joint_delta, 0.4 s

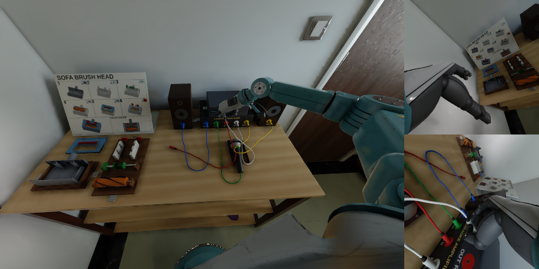R joints 78 65 -75 92 97 -44 -61, 586 -327 114, 40 -13 -91, 32 95 0, 2, tips 18 34 106, 19 57 108, 7 45 63. L joints 101 73 -38 114 88 -110 36, 418 379 418, 0 0 -100, -100 0 0, 96, tips 15 12 123, 21 -106 124, 4 -106 125. Torso joints 257. Base. Head -23 47. Camera 162 -31 531, 63 -27 -73, -39 -92 0

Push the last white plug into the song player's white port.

R500489502486504497491498t500503499i501496498m500500500 B500500500 E501500
